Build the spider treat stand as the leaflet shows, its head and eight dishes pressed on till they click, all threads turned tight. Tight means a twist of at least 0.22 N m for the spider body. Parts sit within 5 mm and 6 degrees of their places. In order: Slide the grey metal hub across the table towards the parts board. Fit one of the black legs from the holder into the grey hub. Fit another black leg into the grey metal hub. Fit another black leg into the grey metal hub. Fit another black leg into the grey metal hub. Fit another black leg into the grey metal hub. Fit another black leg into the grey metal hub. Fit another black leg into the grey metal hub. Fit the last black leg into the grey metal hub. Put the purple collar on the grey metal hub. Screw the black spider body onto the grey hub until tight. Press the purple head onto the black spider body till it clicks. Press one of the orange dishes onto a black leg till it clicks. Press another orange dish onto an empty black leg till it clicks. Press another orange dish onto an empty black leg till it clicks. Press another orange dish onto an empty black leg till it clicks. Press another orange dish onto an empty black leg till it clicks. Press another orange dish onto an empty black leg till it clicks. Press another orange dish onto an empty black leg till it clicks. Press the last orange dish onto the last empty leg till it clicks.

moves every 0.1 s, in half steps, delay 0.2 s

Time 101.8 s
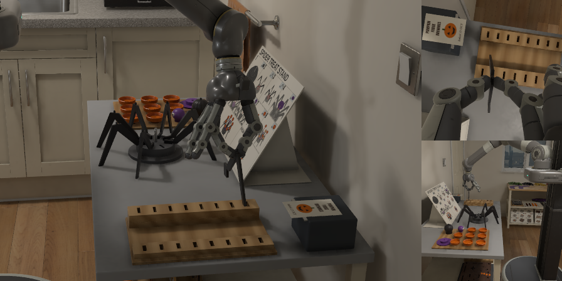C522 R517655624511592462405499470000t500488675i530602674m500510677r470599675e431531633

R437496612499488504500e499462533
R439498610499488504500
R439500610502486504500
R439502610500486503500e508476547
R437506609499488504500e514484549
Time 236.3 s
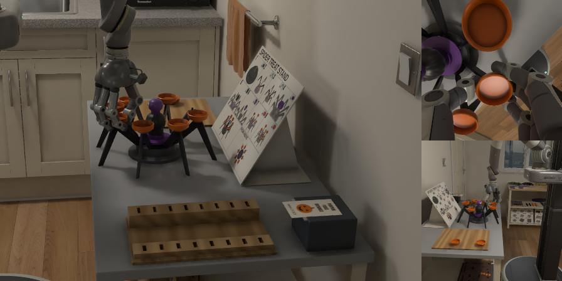C522 R443669694499600497432497427034t500472673i530507674m500529677r470512676e417515739

R496494496
R496488496
R496486496
hold
hold
R494492494t500518494i500495498m500490497r500492497
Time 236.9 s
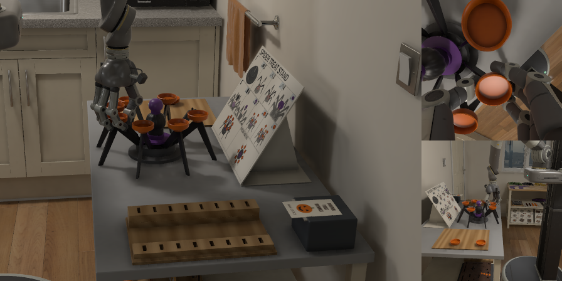C522 R443669694499600497432497426034t500471674i530506674m500529677r470511676e417515739

R496494496t500506498i500498499m500496499r500497499
R496494496t500499500i500501500m500501500r500501500
R496496496t500498500i500502500m500502500r500502500
Rt500498500i500504500m500503500r500503500
R497494497t500497500i500505500m500504500r500504500
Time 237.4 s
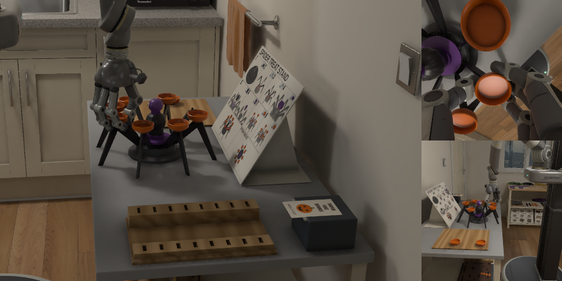C522 R443669694499600497432497427038t500469674i530506675m500530677r470512677e417515739

R496474499t500487500i500525502m500513500r500520500
R499450504t500476500i500540502m500520500r500532500
R498432526500494500500t500472500i500539501m500521500r500533500
R496430557500486500500t500484501m500512500r500524500
R494450591500478500500t500498501i500508501m500502501r500509501
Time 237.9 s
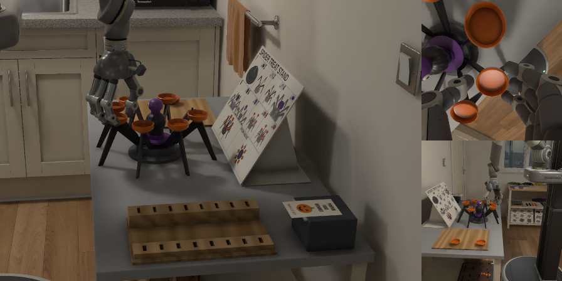C522 R443659695500600497433498425079t500447675i530543677m500549678r470542677e410507738

R494476616501472501500t500507500i500499501m500496500r500500501
R494498627501470501500t500508500
R493510626500468500500m500497500
R490516626501468501500
R491520625501470501500
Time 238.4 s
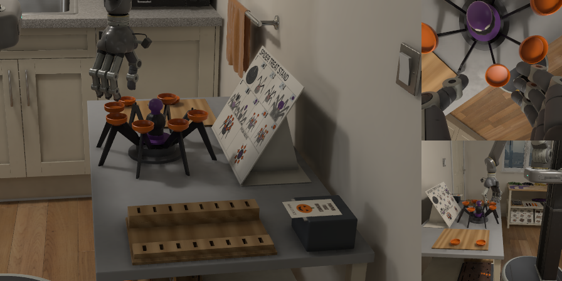C522 R441654725500600497455498411079t500448676i530550678m500550678r470549678e389503748

R494524625503470500500e461534546
R494528625503470500500e466538542
R493530623503470500500e474540539
R493532620503470500500
R493536620503470500500
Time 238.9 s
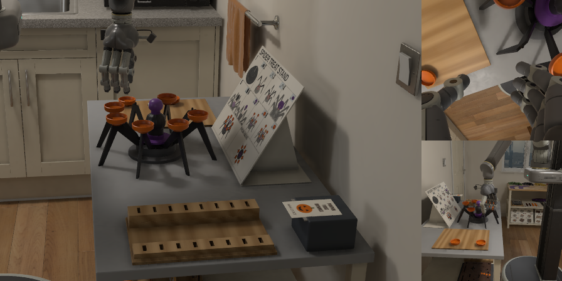C522 R439660756500600498479498402077t500449676i530549678m500549678r470549678e381510759

R494538619503472500500
R494540619503472500500
R494544616503472500500
R494548608503474500500
R495550592503478500500
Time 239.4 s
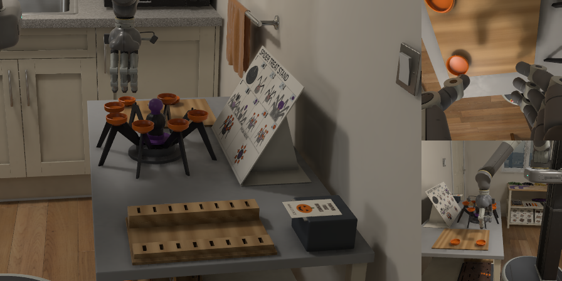C522 R437672793500600499510499400077t500449676i530549678m500549678r470549678e375529771

R497548567503484500500
R498542540504490498500
R500524517
R503508503
hold
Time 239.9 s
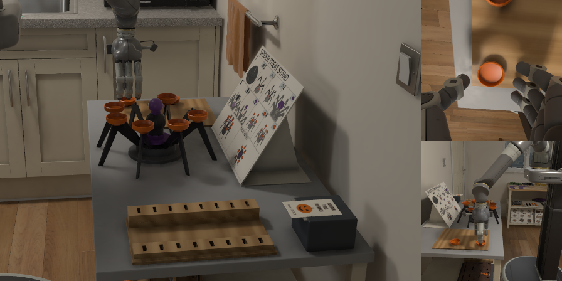C522 R436683809500600499523499403077t500449676i530549678m500549678r470549678e376543776

hold
hold
hold
R500508500t500505500i500495500m500495500r500495500
R499518499500498500500
R499528499t500505500i500495500m500495500r500495500
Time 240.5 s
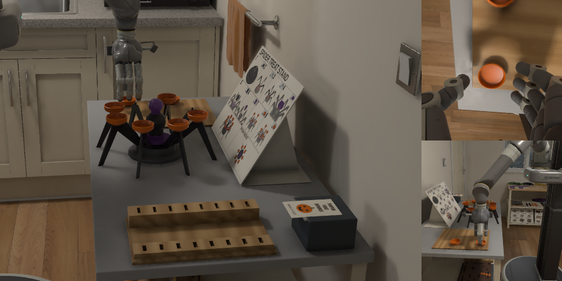C522 R436683809500600500523500403077t500449676i530549678m500549678r470549678e376542776

R501530499t500505500i500495500m500495500r500495500
R501526499t500505500i500495500m500495500r500495500
R500516500t500505500i500495500m500495500r500495500
R499508499t500505500i500495500m500495500r500495500
Rt500505500i500495500m500495500r500494500
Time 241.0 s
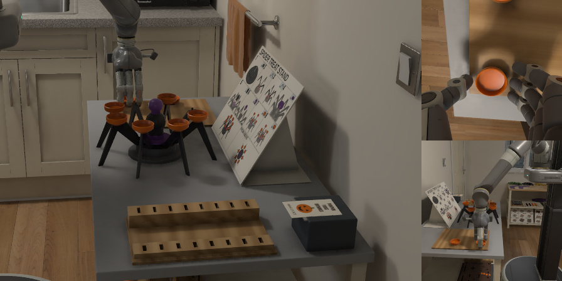C522 R436690809500600500523500403064t500455676i530542678m500542678r470542678e378547776

R500500500t500505500i500495500m500495500r500494500
Rt500505500i500495500m500495500r500494500
Rt500499500i500495500m500499500r500494500
Ri500495500r500494500
Ri500495500r500494500
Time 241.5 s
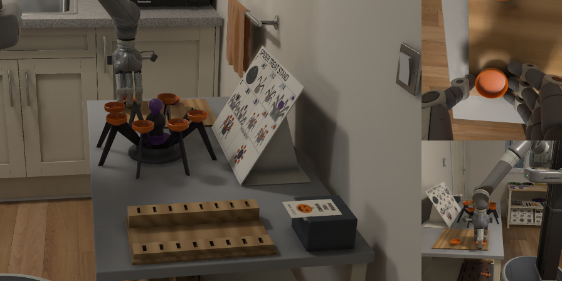C522 R436691809500600500523500403053t500461676i530534678m500537679r470533678e378548777

Ri500495500r500494500
Ri500495500r500494500
Ri500495500r500494500
Ri500495500r500494500
Ri500495500r500499500
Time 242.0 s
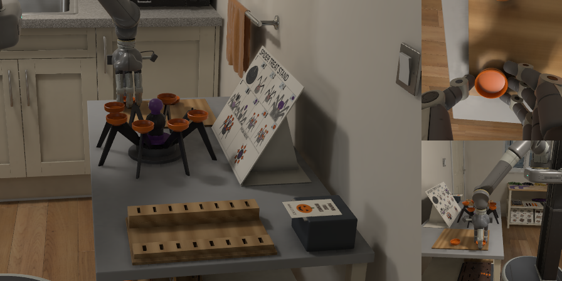C522 R436691809500600500523500403055t500459676i530528678m500537678r470525678e378548777

Ri500495500
Ri500495500r500500499
Ri500495500
R500496500i500495500
R500482500i500495500
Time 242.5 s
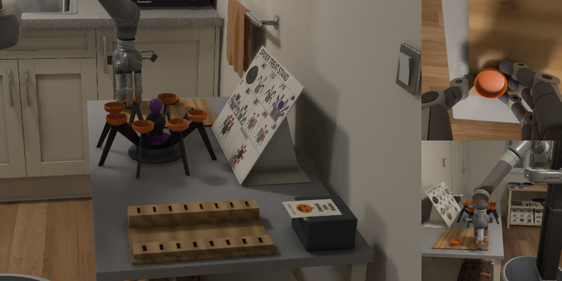C522 R436691809500600500523500403055t500458676i530520678m500537678r470523678e378548777

R503464497i500498500
R524452484499492501500t500511498i500495498m500494499r500494499
R549448469499480501500t500523494i500490495m500488497r500489496
R572450450500472500500t500531491i500486494m500484496r500485495
R583450436500466500500t500529491i500486494m500484496r500486495e556458468
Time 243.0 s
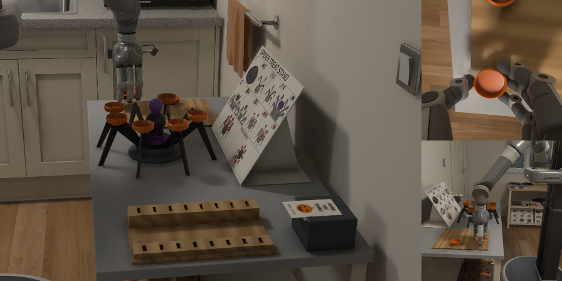C522 R438684807500600500526500403054t500459676i530516678m500536678r470522678e379543775

R583452427497462500500t500529491i500485494m500482495r500485495
R580454425497460500500
R579454420499460499500
R574456413499460499500
R570458409497460500500
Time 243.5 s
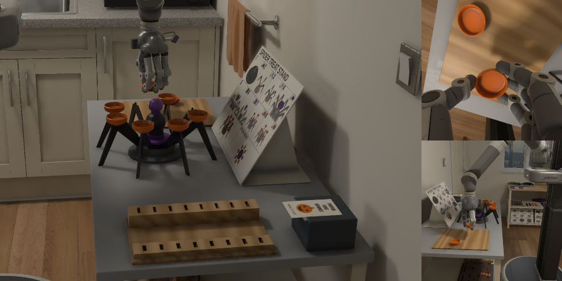C522 R461670788501600499559499419050t500462675i530515677m500535678r470520677e397529763

R566458408497460500500
R563460405499460499500
R560462400499460499500
R554466397500460500500
R550470396500458500500
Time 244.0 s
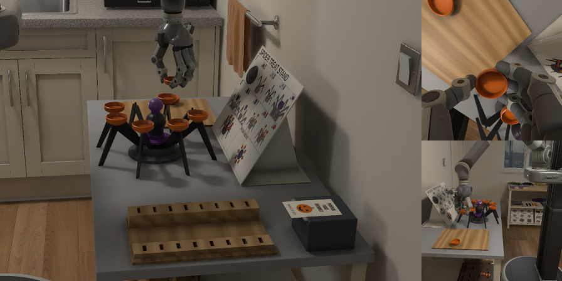C522 R478659766502600499583497445050t500462675i530515677m500535678r470520677e409520750

R544478390499458499500
R540486389499460499500
R532500395499464499500
R522518405500468500500
R513534437500478500500
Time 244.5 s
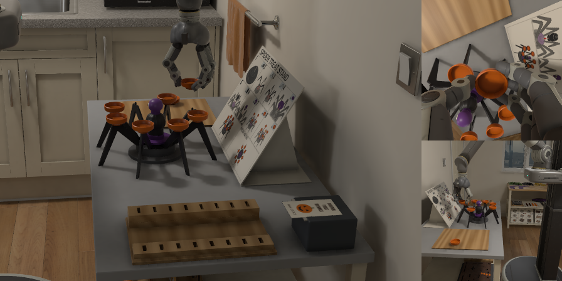C522 R492652736504600499598496481050t500462675i530515677m500535678r470520677e421512730

R506542467500490500500
R500528489499496499500
R500508497
hold
hold
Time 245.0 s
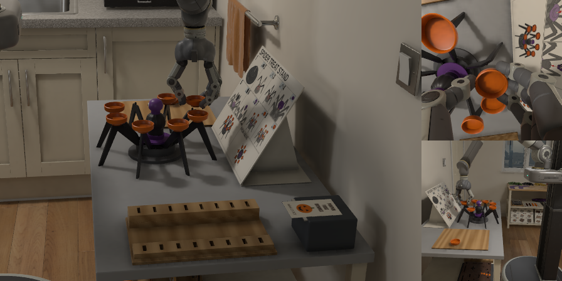C522 R495660721504600500600496499050t500462675i530515677m500535678r470520677e430514720

R496508513e497506511
R491512527501500501500e496510518
R488512530
R491510527
R495508517
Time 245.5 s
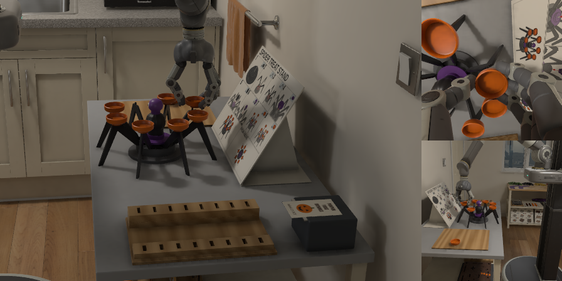C522 R494661724504600500600496499050t500462675i530515677m500535678r470520677e429515722

R497506506
R500506500
R500508500
R500508500
R500508500
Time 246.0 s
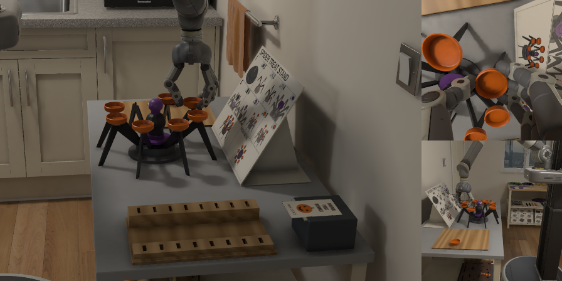C522 R493664728504600500600496499050t500462675i530515677m500535678r470520677e429517724

hold
hold
R500506500
R500510500
R500514500
R500520500
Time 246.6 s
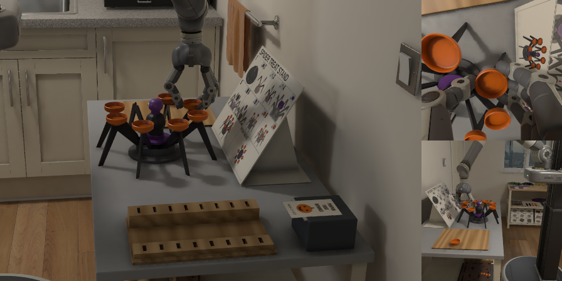C522 R493665728504600500600496499050t500462675i530515677m500535678r470520677e430518724

R499522499
R500524500
hold
hold
R500512500
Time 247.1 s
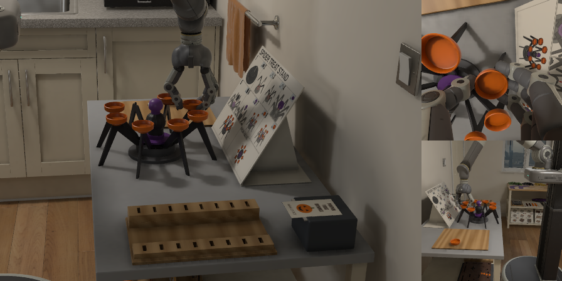C522 R493666728504600500600496499049t500462675i530515677m500535677r470520677e430519724

R500502500
R500498500
R500494500
R500494500
hold
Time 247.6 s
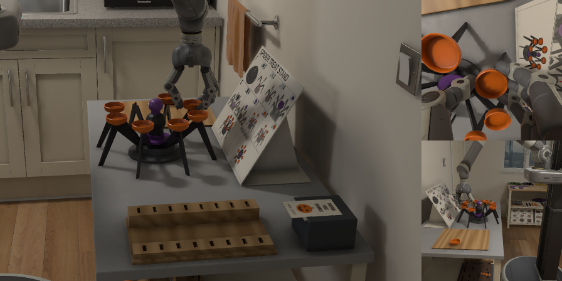C522 R493665728503600500600497499050t500462675i530515677m500535678r470520677e430518724

hold
Rt500515497i500493498m500491499r500493498
R501500499t500501500i500499500m500499500r500499500
R500502500t500499500i500501500m500501500r500501500
R500504500t500498500i500503500m500503500r500503500
Rt500497500i500504500m500504500r500504500
R500500500t500492500i500513500m500508500r500513500
R500478500t500482500i500526500m500515500r500524500
R499452504500498500500t500486500i500526500m500511500r500526500
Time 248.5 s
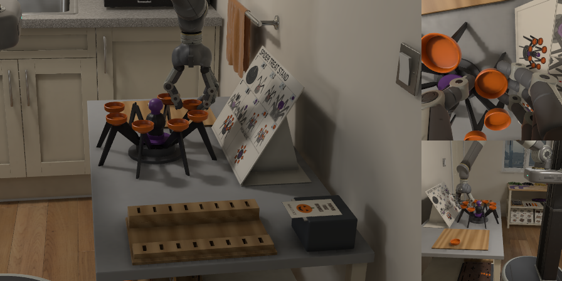C522 R493665728504600500600496499056t500459675i530518678m500538678r470523678e430518724

R494434527501490501500t500493500i500521500m500505500r500516500
R487434557500480503500t500501500
R479462591499468501500t500504500i500505500m500499500
R474496617499458501500
R472522625499454501500
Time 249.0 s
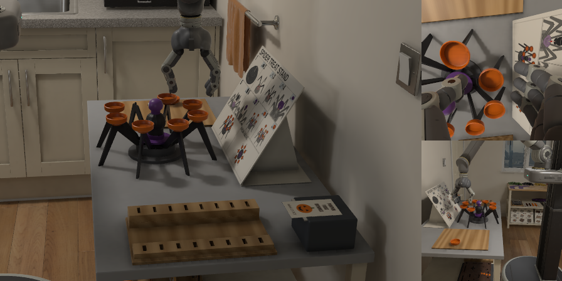C522 R491651736503600501599496510081t500446676i530548678m500550678r470549678e422510727

R473534621499456501500
R473542618500456503500
R472546619501458501500
R474548619500458500500e493560557
R474550617500458500500e493566557
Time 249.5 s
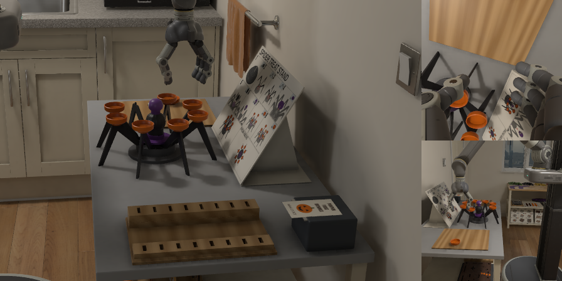C522 R484658766501600501589499546078t500448676i530549678m500550678r470549678e421518737

R474554617500458500500
R476556612501460499500
R477554605501462499500
R479550594501466501500
R485546571501474501500
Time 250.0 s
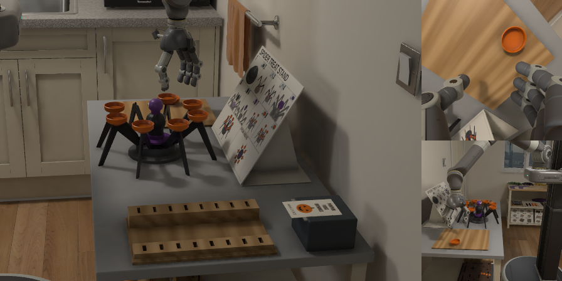C522 R477672798500600500563500577078t500448676i530549678m500549678r470549678e419537752

R490538548501482499500
R496520524
R499504507
R500498500503500500500
hold
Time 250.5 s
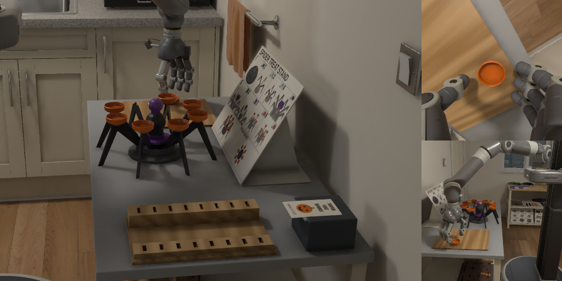C522 R473683816500600499545501589078t500448676i530549678m500549678r470549678e418556759

hold
R497512497t500504500i500496500m500496499r500496500
R494522497t500505500i500495500m500495499r500495500
R496530499t500505500i500495500m500495500r500495500
R499530501t500505500i500495500m500495500r500495500
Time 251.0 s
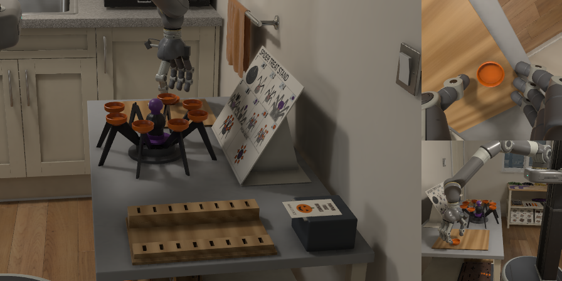C522 R472685816500600500545500589074t500450676i530548678m500548678r470547678e418556759

R500526500t500505500i500495500m500495500r500495500
R501516499t500505500i500495500m500495500r500495500
R501508499t500505500i500495500m500495500r500495500
Rt500505500i500495500m500495500r500495500
Rt500505500i500495500m500495500r500495500
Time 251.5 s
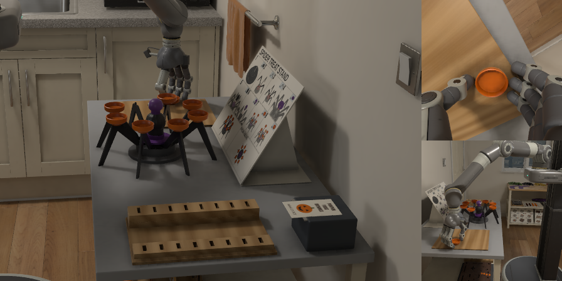C522 R472691816500600500545500589060t500457676i530540678m500540678r470540678e418561759

Rt500505500i500495500m500495500r500495500
Rt500499500i500495500m500501500r500495500
Rt500499500i500495500m500501500r500495500
Ri500495500r500495500
Ri500495500r500495500
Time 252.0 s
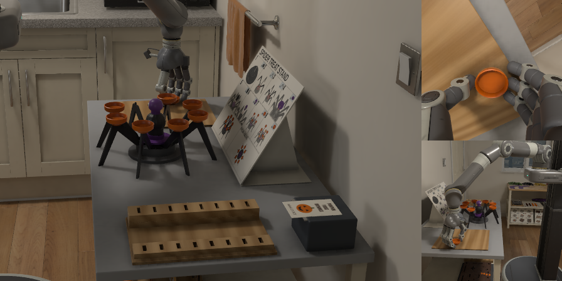C522 R472691815500600500545500589054t500460676i530534678m500537678r470534678e418561759

Ri500495500r500495500
Ri500495500r500495500
Ri500495500r500495500
Ri500495500r500495500
Ri500495500r500495500
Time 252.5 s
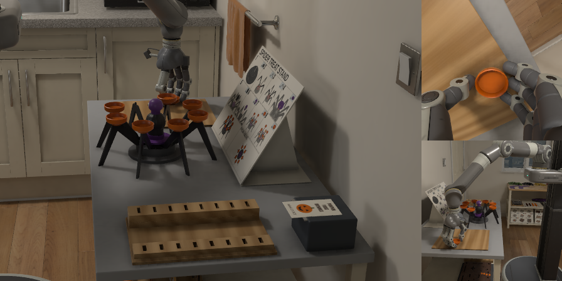C522 R472691816500600500545500589056t500459676i530526678m500538678r470526678e418561759

Ri500495500r500495500
Ri500495500r500500499
R500496500i500495500r500501500
R500482500t500506499i500498499m500497499r500497499
R498466496499498499500t500518496i500493497m500491498r500490497
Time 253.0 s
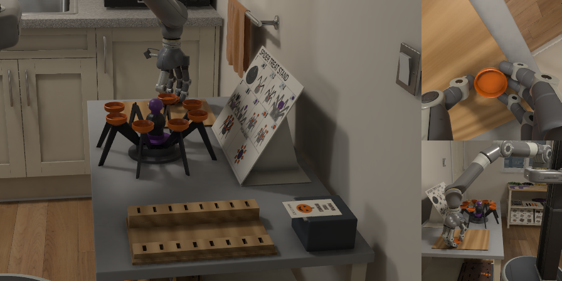C522 R472691816500600500545500589057t500459676i530519678m500538678r470522678e418561759

R495452476500496500500t500528492i500488495m500486497r500485495
R489446451500492500500t500529491i500486494m500485497r500485495
R486446423501488499500t500529491i500484494m500483497r500484495
R482448406501484499500
R479450397500482500500
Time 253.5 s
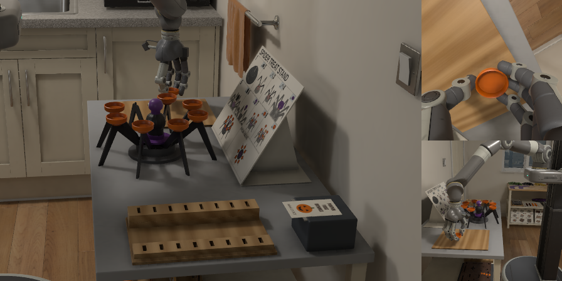C522 R471680808501600501541499591050t500463675i530518677m500536677r470520677e418542754

R481454396500484503500m500483496
R479458394500484503500
R479458394500482500500
R479460394500482500500e496432438
R481462393499482501500
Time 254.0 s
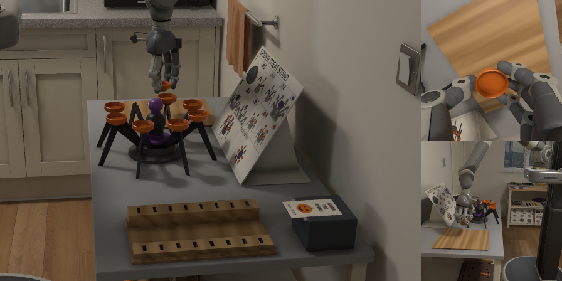C522 R466669783501600503528497596050t500463675i530517677m500536678r470519678e420521741

R479466392499482501500
R481468393501482501500
R481478396501484501500
R482488406500486503500
R487508432499490501500
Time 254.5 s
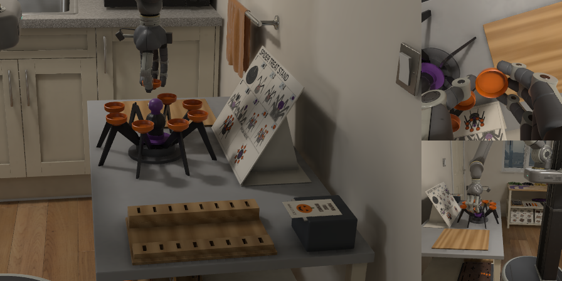C522 R460658754501600504510495599050t500463675i530517677m500536678r470519678e419504721

R493522458499494501500
R497518480499496501500
hold
hold
hold
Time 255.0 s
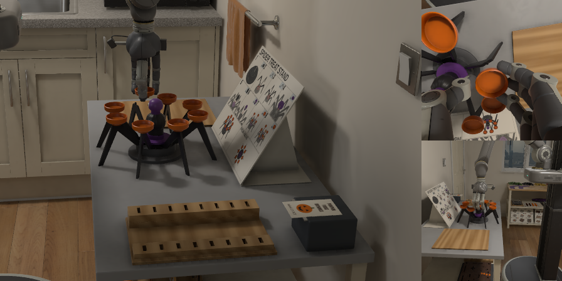C522 R457660737500600505501495600050t500463675i530517677m500536678r470519678e422501711

R489508495
R476514491501500499500
R470514491501500496500
R473508491
R483506495
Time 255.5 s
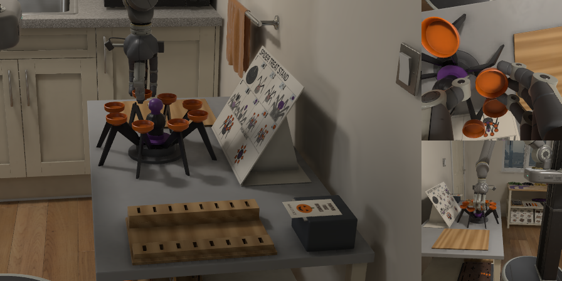C522 R454662736500600505501495600050t500463675i530517677m500536678r470519678e422502711

R494506497
R500508500
R500510500
R500508500
R500506500i500486495r500484494
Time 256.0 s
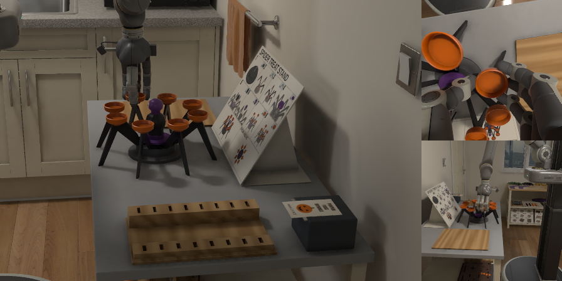C522 R451664735502600505501495600050t500463675i530517677m500536678r470519678e422502713

R500504500
hold
hold
hold
R500508500
R500512500
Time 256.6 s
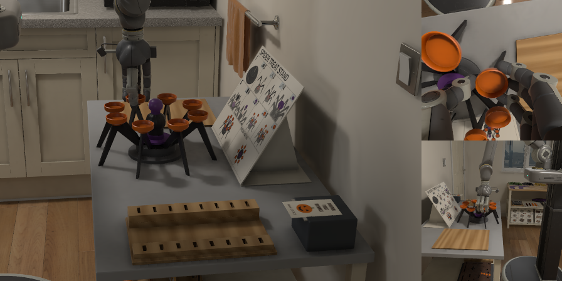C522 R451665735502600505501495600050t500463675i530517678m500536678r470519678e423503713

R500516500
R499522499
R499524499
R499524499
hold
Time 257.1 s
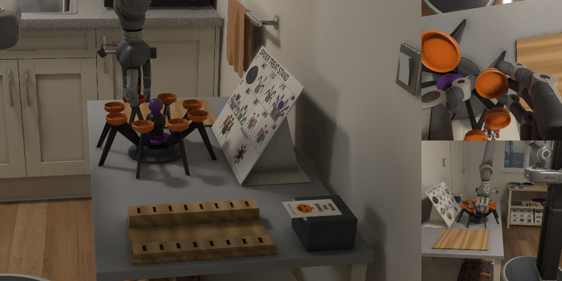C522 R451666736502600505501495600049t500463675i530518677m500536678r470519678e423503713

hold
R499518499
Rt500525491i500489496m500484496r500487496
Ri500490497m500484496r500488496
hold
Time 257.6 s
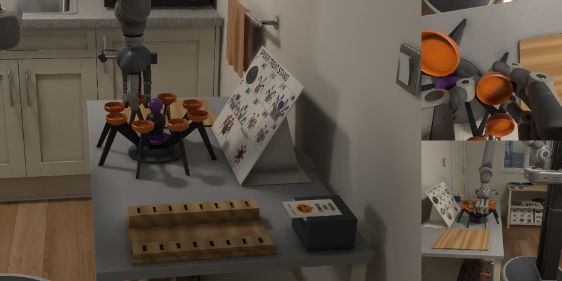C522 R451669735502600505501495600035t500473673i530509675m500531677r470511675e425506714

R499496504m500484496r500488496
Ri500492498r500489497
R497492503
R497488503
hold
hold
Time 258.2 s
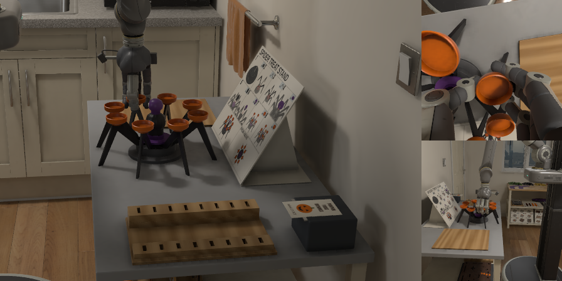C522 R451669735501600505501495600034t500472673i530507676m500529677r470509676e425506714

R499492504t500517495i500495498m500488497r500492497
R499494504t500506498i500498499m500496499r500497499
R499496504t500499500i500501500m500501500r500501500
R499498504t500498500i500502500m500502500r500502500
Rt500498500i500503500m500503500r500503500
R499494501t500497500i500504500m500504500r500504500
R499476501t500486501i500524501m500513500r500524500
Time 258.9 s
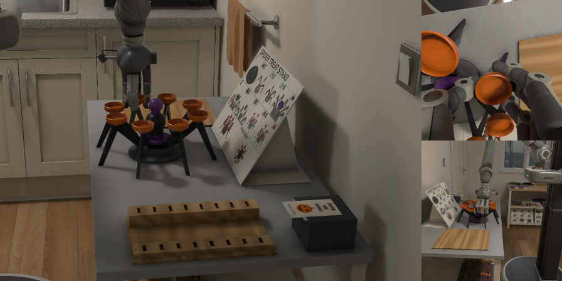C522 R451669735502600505501495600039t500469674i530509676m500531677r470511677e425506714

R497456500t500474501i500538500m500520500r500537500
R490430496t500463500i500549498m500526501r500547498
R480416489t500475500i500533499m500520500r500531499
R464412480497502503500t500492500i500513500m500508500r500512500
R447414471494502503500t500505500i500499501m500498499r500499501
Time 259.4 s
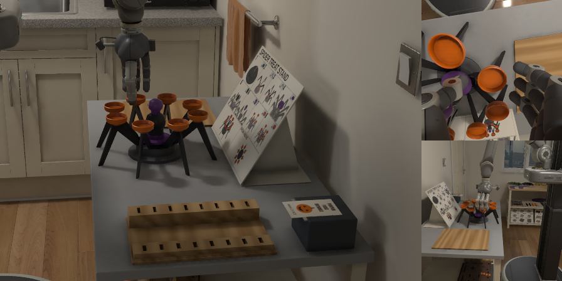C522 R449655734502600505501495600099t500436675i530557676m500558678r470557677e416495709

R438424466494500503500t500508500m500495500r500496501
R436440466494500503500t500506501i500497501r500497501
R447464471494500503500
R461484480
R479496488
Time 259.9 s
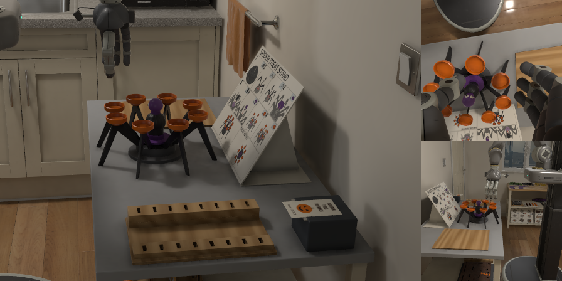C522 R433637726501600501501499600091t500442676i530556678m500556678r470556678e395480701

hold
R500500500499500501500
hold
R500500500
hold
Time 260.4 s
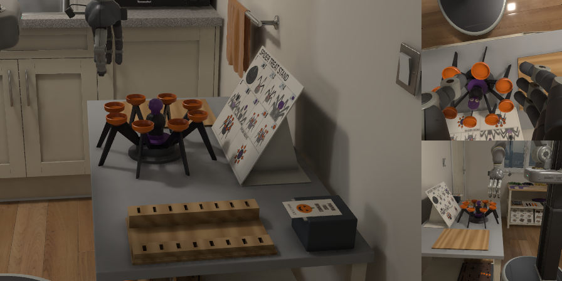C522 R431637725500600500501500600090t500442676i530556678m500555678r470556678e393479700

hold
hold
hold
hold
hold
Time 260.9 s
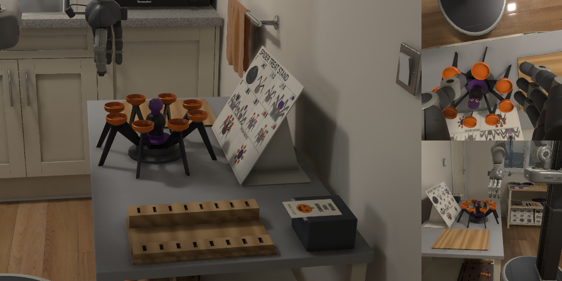C522 R431637725500600500501500600090t500443676i530556678m500555678r470556678e393479700

hold
hold
hold
hold
hold
